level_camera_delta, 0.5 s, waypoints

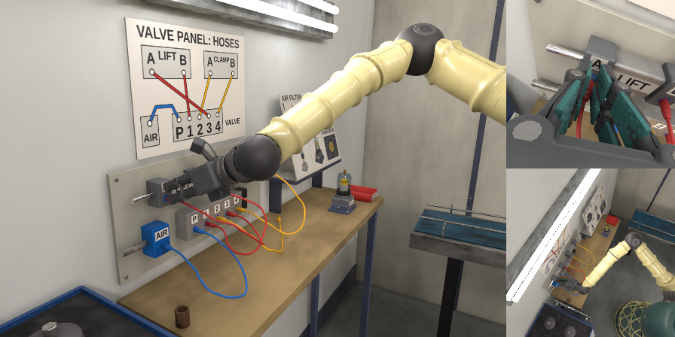R -171 239 752, -78 42 47, 51 -1 86, 11. Camera 485, 0 24 97, 100 0 0

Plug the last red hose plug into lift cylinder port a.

R489500510500500501489
